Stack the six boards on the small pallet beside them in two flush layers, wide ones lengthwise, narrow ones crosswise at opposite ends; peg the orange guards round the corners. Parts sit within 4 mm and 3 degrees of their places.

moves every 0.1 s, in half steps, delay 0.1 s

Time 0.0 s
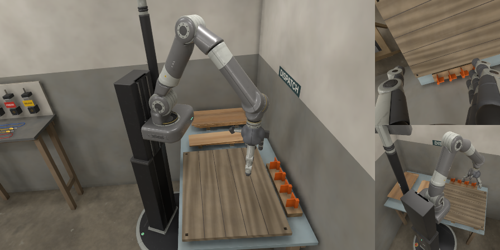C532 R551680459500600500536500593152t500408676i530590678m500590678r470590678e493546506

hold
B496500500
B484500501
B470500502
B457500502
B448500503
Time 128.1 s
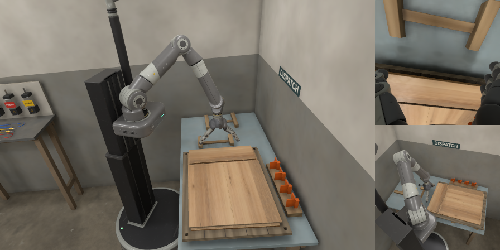C532 R525737567501599489599500513152t500380656i530619660m500618660r470618660e477581588

R500534493
R501540491502500501500
R500532486
R500520483
R499510480
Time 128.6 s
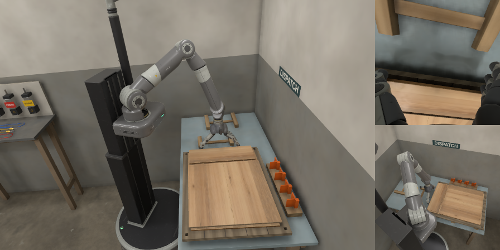C532 R525744565501599490599501513152t500380656i530619660m500618660r470618660e482587585

R501502481
R501500481
R499500480t500501500
R499500480500502500500
R501500481
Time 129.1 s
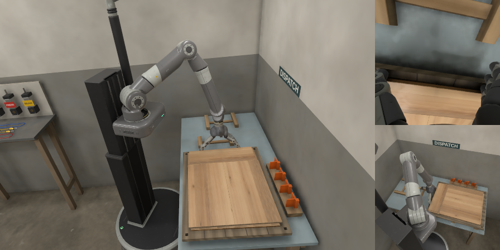C532 R525745560501599490599501513152t500381656i530619660m500618660r470619660e485587581

R501502481t500500499
R498500484
R499500487
hold
hold
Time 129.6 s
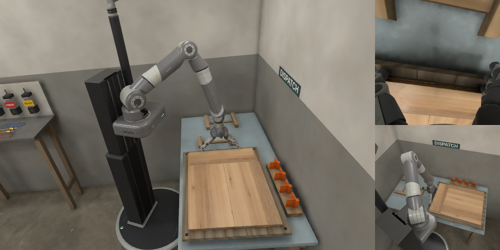C532 R525745558501599490599500512152t500381655i530619660m500618660r470619660e485587580

R499500494
R499500502t500500501
R500498507
R500498507t500500501
hold
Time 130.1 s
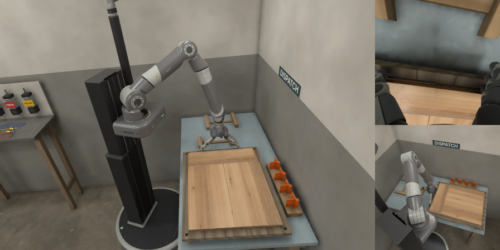C532 R525745559501599490599501512152t500380656i530619660m500618660r470619660e485587580

R499500502
hold
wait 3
R501502496
R500502490
R501500488
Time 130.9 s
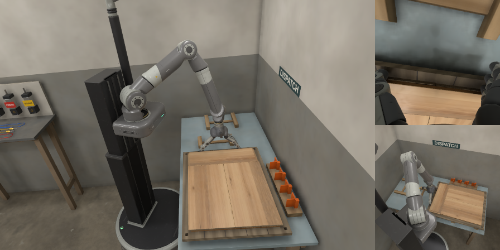C532 R525745558501599490599501512152t500380656i530619660m500618660r470619660e485587580

R500500490
R500500493
hold
hold
hold
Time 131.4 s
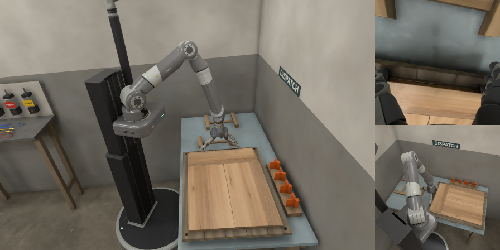C532 R525745557501599490599501512152t500380656i530619660m500618660r470619660e486587579

R499500502
R499498509
hold
hold
hold
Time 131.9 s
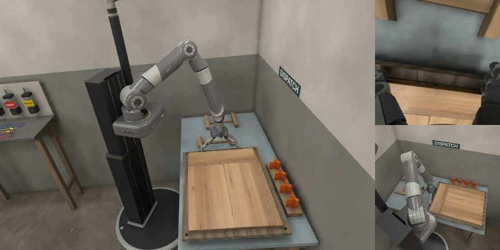C532 R525745558501599490599501512152t500380656i530619660m500618660r470619660e485587580

R500500500
hold
hold
hold
R501494506500498500500
R502488508
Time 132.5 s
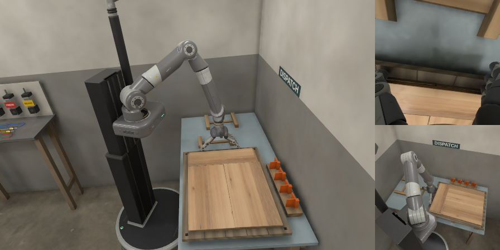C532 R525744559501599490599501513152t500380656i530619660m500618660r470619660e485586580

R511480498498492499500
R522472486497484498500
R535464478495478497500
R542458470495474497500
R544454467495472497500
